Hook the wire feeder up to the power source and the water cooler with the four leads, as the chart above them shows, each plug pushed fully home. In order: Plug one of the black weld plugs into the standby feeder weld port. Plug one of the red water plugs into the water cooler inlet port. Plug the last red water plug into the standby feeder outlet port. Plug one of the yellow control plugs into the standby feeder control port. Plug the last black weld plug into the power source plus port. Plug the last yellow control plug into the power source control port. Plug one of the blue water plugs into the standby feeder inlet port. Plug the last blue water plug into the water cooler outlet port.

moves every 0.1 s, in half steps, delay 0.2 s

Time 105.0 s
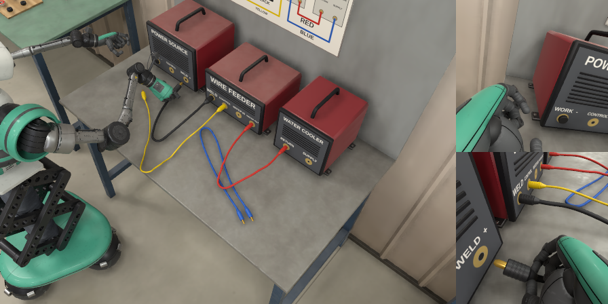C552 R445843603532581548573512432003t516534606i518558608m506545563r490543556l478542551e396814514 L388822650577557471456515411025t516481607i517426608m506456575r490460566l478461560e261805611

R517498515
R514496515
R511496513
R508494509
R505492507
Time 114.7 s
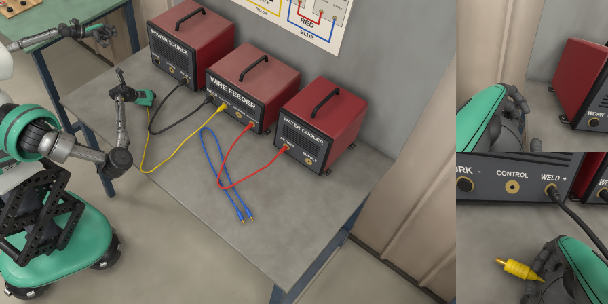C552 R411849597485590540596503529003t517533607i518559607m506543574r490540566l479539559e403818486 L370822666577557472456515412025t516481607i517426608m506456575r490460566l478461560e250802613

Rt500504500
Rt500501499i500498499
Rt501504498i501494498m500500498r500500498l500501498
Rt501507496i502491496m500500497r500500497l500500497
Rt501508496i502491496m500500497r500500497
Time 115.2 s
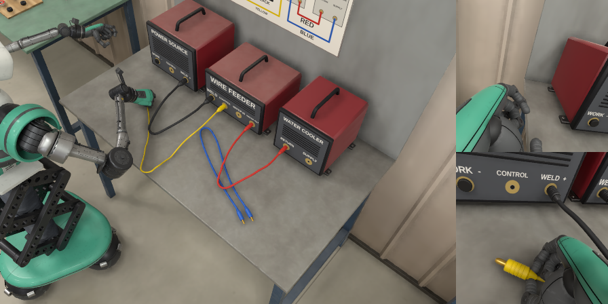C552 R411849597485590540596503529001t518535606i519558607m506543574r490540565l479539559e403818486 L370822666577557472456515412025t516481607i517426608m506456575r490460566l478461560e250802613

Rm500500497r500500497l500500497
Rt501508496m500500497r500500497
Ri501492496m500500497r500500497l501501498
Rm500500497r500501497l501501498
R498502499
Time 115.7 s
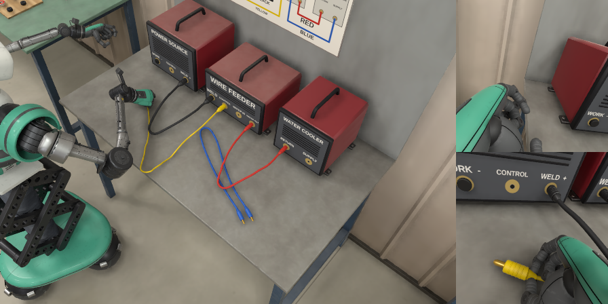C552 R411849597485590540596503529000t518535605i520556607m506543568r490540559l479540554e403818485 L370822666577557472456515412025t516481607i517426608m506456575r490460566l478461560e250802613

R498492499t500508496m500500497r500501498l500500498
R500482500500502500500
R499476506503508499500t500507497i500493497m500500497r500501498l500501498
R494476510504518500500t501504498i500495498m500501498
R489480515506526501500t501503499i500496499r499501499l500501499
R486484520506532501500r499502499e486512540
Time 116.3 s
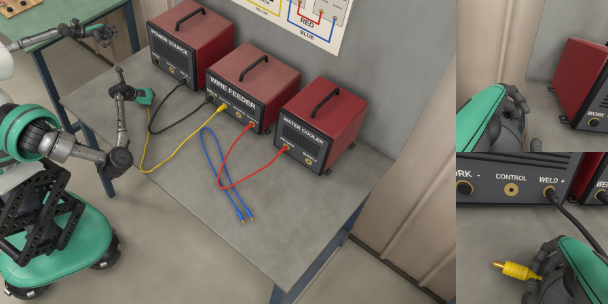C552 R411846598487590541597503526000t517536606i519556607m506544564r490541557l479541552e402818488 L370822666577558472456515412025t516481607i517426608m506456575r490460566l478461560e250802613

R485488521509536501500i500496498r499501500e482512547
R485488521509536501500
R490490522509536501500
R494490522506536501500t500505498i501495498
R500494523504538500500
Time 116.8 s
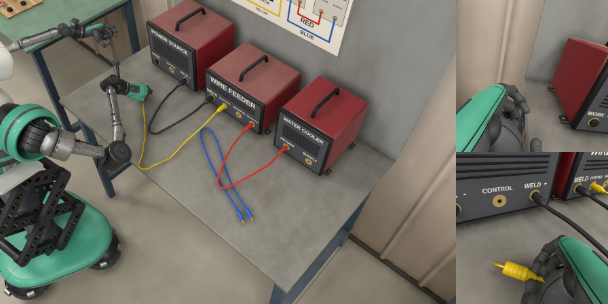C552 R408842603498587550600504497001t518535606i519556608m506544563r490543556l478542551e397822499 L370822666577558472456515412025t516481607i517426608m506456575r490460566l478461560e250802613

R506496522504538500500
R513500521503536499500
R521502519503536499500
R530504520503536499500
R535504520503536499500e483482550
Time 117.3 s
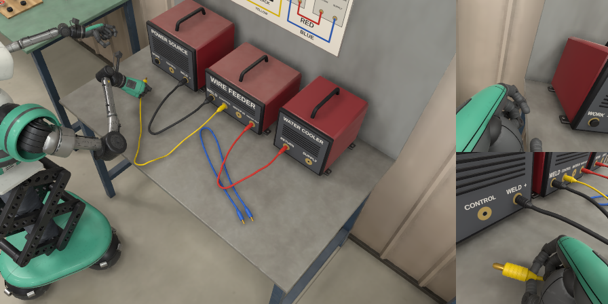C552 R411842609516585551592505462001t517535606i519556608m506544563r490543556l478542551e390822513 L370822666577558472456515412025t516481607i517426608m506456575r490460566l478461560e250802613

R536502521503534499500
R536500521503530499500
R536494521504526500500t501506497i501494497
R534488522508522502500t501507497
R532486521510518503500t501508496i501493496
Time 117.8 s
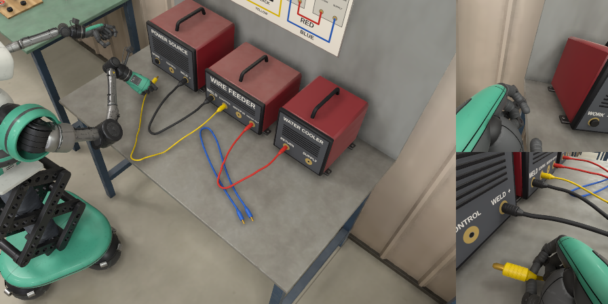C552 R420843614529584546579506440000t517535606i519556608m506544563r490543556l478542551e385817525 L370822666577558472456515412025t516481607i517426608m506456575r490460566l478461560e250802613

R528486519511514502500t502509496i502492496r500501499
R516490512t501508496i501493496m500501499
R507494504t501506497i501494497
Rt501504498i501495498
Rm500500501
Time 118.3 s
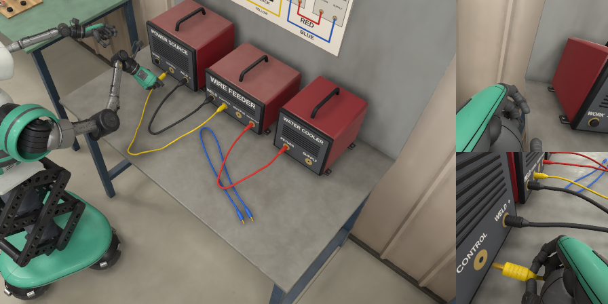C552 R426840618533581548571512431000t517535606i519556608m506545563r490543556l478542551e384813530 L370822666577558472456515412025t516481607i517426608m506456575r490460566l478461560e250802613

Rt501505498
R507502504r500500501
R515502511
R517502515
R515502514
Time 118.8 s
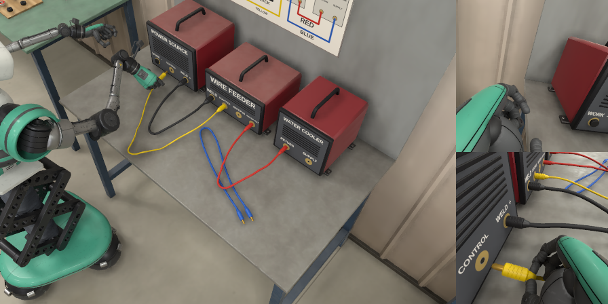C552 R428840619533581548571512431001t517535606i519556609m506545563r490543557l478542551e383812531 L370822666577558472456515412025t516481607i517426608m506456575r490460566l478461560e250802613

R513500510
R509496508
R508496507499500502500
R505496507
R503492506498498503500
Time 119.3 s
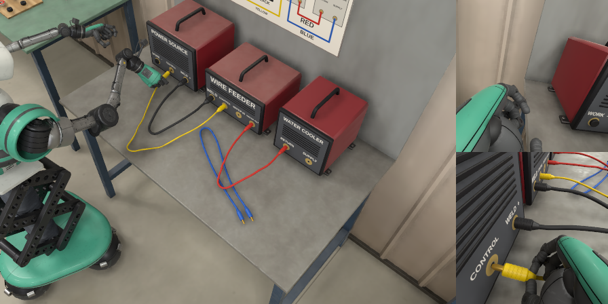C552 R431840622533581548572512431001t517535606i519556609m506545563r490543557l478541551e382809534 L370822666577558472456515412025t516481607i517426608m506456575r490460566l478461560e250802613

R501492503495498504500
R501490503495498504500t501507497i500494496r500500499
R501492505495498504500t502508497i501493496
R502490504495498504500t502509496i502492495
R502490504495498504500i502491495m500500499
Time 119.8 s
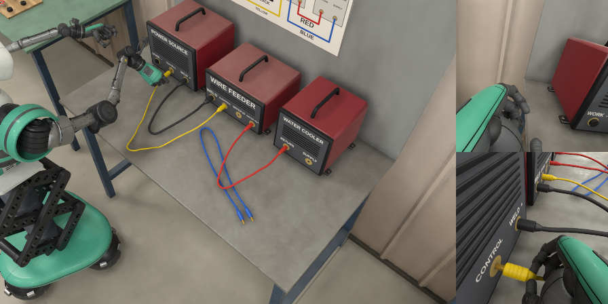C552 R431839623530584546572512431001t516535606i518556608m506545563r490543556l478541551e382806536 L370822666577558472456515412025t516481607i517426608m506456575r490460566l478461560e250802613

R501492503498498503500t502510495i501490494
R501496503499498502500
hold
hold
R504496505t502511494i502489494
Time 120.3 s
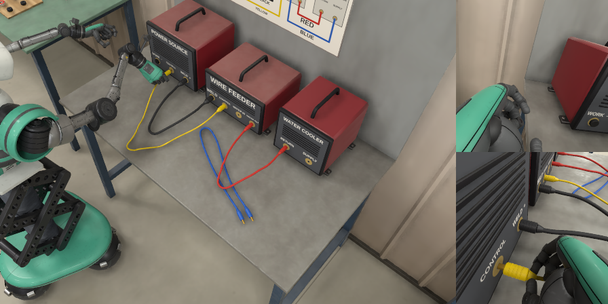C552 R431838623527586543573512432000t517535606i519556608m506545562r490543556l478541551e382804537 L370822666577558472456515412025t516481607i517426608m506456575r490460566l478461560e250802613

R508498507t502512494
R510496510i502488493
R510498510
R510496510i501488493
R513494517
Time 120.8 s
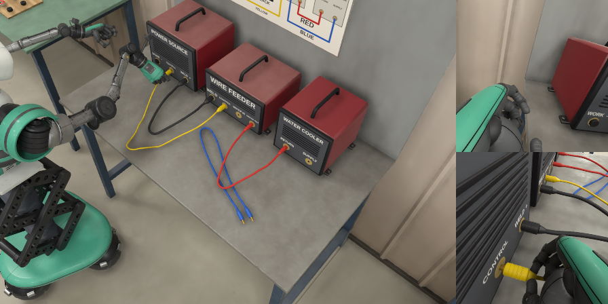C552 R432838623527587543572512432000t517535606i522556608m506545562r490543556l478541551e381803538 L370822666577557472456515412025t516481607i517426608m506456575r490460566l478461560e250802613

R516494521
R517494522
hold
hold
R508496509
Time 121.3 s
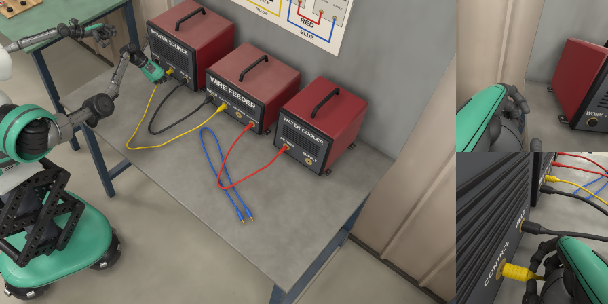C552 R433838624527586543572512431000t517535606i521556608m506545562r490543556l478541551e380800540 L369821665577557472456516412025t516481607i517426608m506456575r490460566l478461560e250802613

R506496506
R501498503
R497498501
hold
hold
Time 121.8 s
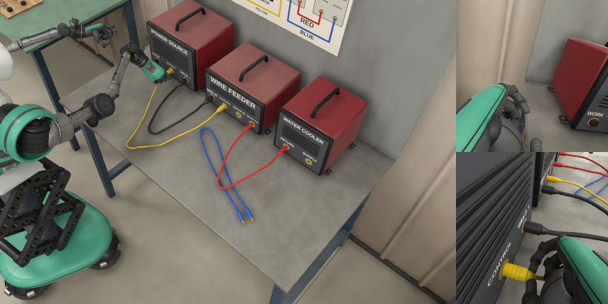C552 R433838625527586543572512432000t517535606i521556608m506545562r490543556l478541551e381802539 L370822666577558472456515412025t516481607i517426608m506456575r490460566l478461560e250802613

hold
Rt501511494i499489493m500500501l500500501 L490500494502506504500t501496500i501505500
Rt501503499i499496496m500499505r500498504l500500503 L480500486504512509500
Rt500495500i497507499m500498510r500497508l501498507 L468498479508520514500i500505500
R498496499t500492501i497511500m500500508r500498505l501498504 L462496473511524518500t500498500i500504500
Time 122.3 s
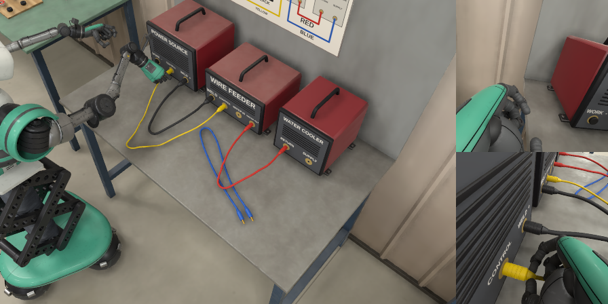C552 R433838625527586543572512432000t517535607i520557608m506544566r490542558l478541553e380802539 L367822664573561469451515414019t517478607i517431608m506456575r490460566l478461560e249801613

R498478496t500491501i497511500m500500506r500499504l500499502 L460498470510528519500t500497500
R495460493500498500500t500495500i499506500m500500503r500500504l500500502 L460498470510528519500t500497500
R493448489504492498500i500501500r500500503e527508477 L461498468511528520500t501497500
R487454486505482496500t500500499i500499500r500500502 L458498469511528520500t500498499i500504499m500500499l501500499
R486468485508472493500l500500501 L458498469511528520500i500501500l501500500
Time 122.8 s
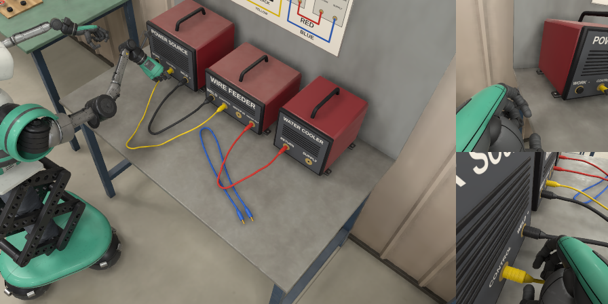C552 R432830623526585546575512435014t517526607i517568608m506544574r490540565l478540558e383802537 L356823656553575461430513430013t517473607i517434608m506456575r490460566l478461560e243799614

R487484486511466493500l500500501 L461498468511528520500t500498499i500502499
R489492487511464493500 L461498468510528522500t500500501i500498500
R489492487511464493500 L461500468509528521500i500499500m500500501
R489492487512464491500 L461500468510528519500t500501500
R491492488512464491500 L462500471510526519500
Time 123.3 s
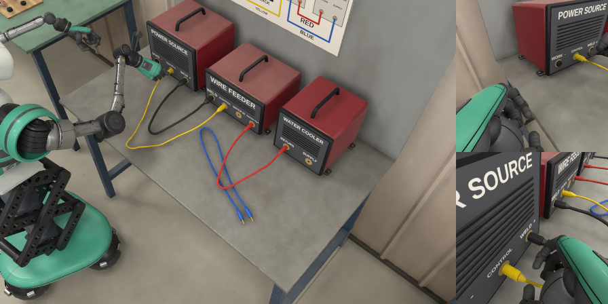C552 R428826621517579559590511458014t517527606i517567608m506544574r490540566l478540559e392812522 L346823649531585458415505448012t517472607i518434607m506456574r490460566l479461560e239795614

R491492488512464491500e528516435 L468498475507520516500
R490492490512464491500 L478500482505516512500
R491494488512464491500 L487500490
R490494490513464494500
R491492488513464494500
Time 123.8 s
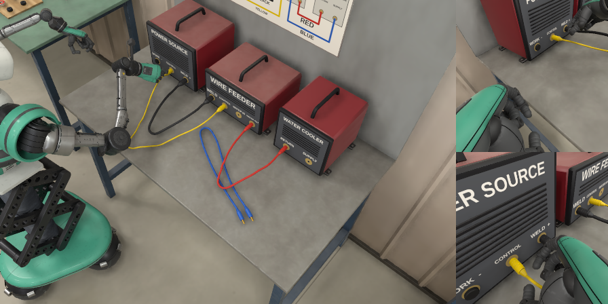C552 R425823618502571571600505493014t517527606i517567608m506544574r490540566l478540559e398817507 L338823643513590459407497463012t517473606i518434607m506456575r490460566l479461560e237793614

R490492490512464491500
R491492488512464491500
R490492490512462491500
R493492489511462493500
R492492491511464493500e518480453
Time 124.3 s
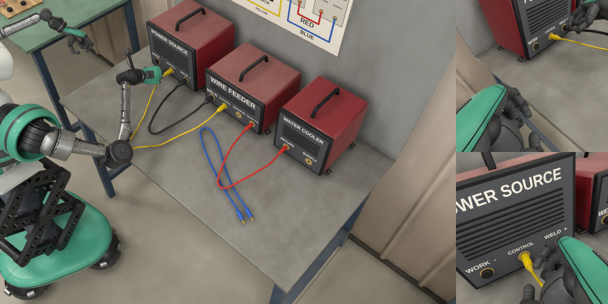C552 R422821616483564575597496525014t517527606i517567608m506544574r490540566l478540559e402817492 L338823643513590459407497463012t517473606i518434607m506456575r490460566l479461560e237793614

R492490491513464494500 L500498500502500501500
R490492490511466493500
R492494491510472494500
R494494494507480495500
R498496496504488498500
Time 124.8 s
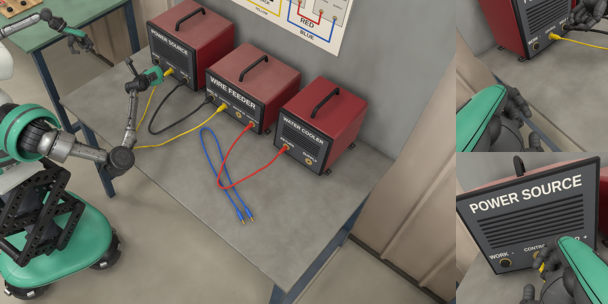C552 R419819613466558574585486550014t517527606i517567608m506544574r490540566l478540559e406812482 L338823643513591460407497463012t517473606i518434607m506456575r490460566l479461560e237793614

hold
hold
hold
B500499500
B500496500
B499490500
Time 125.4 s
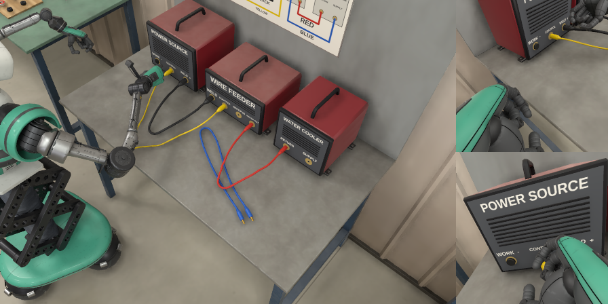C552 R419818613464558573584485553014t517527606i517567608m506544574r490540566l478540559e407811481 L338823643513591460407497463012t517473606i518434607m506456575r490460566l479461560e237793614

B498484500
B498479500
B498474500
B497469500
B497465500
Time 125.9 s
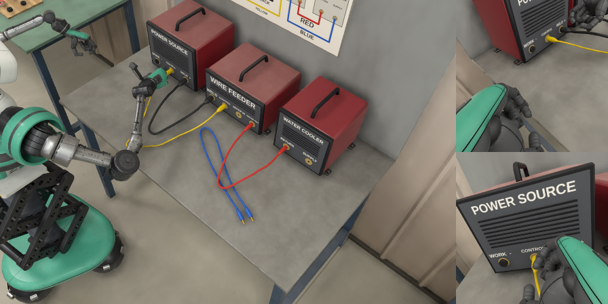C552 R425818607464558573584485553014t517527606i517567608m506544574r490540566l478540559e414811476 L345823638513591460407497463012t517473606i518434607m506456575r490460566l479461560e244793609

B496460499
B496455499
B495451500
B496447500
B495444499
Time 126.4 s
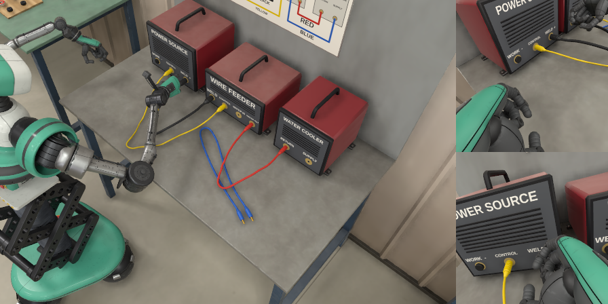C552 R442818594464558573584485553014t517527606i517567608m506544574r490540566l478540559e430811462 L361823624513591460407497463012t517473606i518434607m506456575r490460566l479461560e260793595

B495441499
B494438500
B494435500
B494433499
B494432499
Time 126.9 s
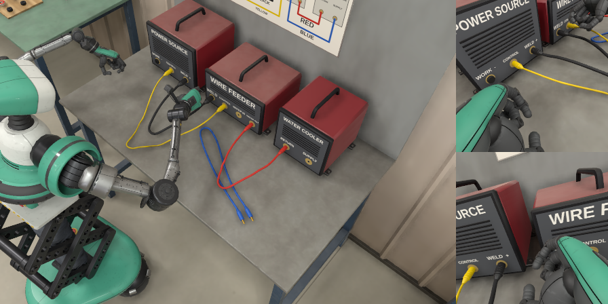C552 R465818574464558573584485553014t517527606i517567608m506544574r490540566l478540559e453811442 L385823604513591460407497463012t517473606i518434607m506456575r490460566l479461560e284793576

B494431500
B494431500
B494430499
B493430499
B493431500
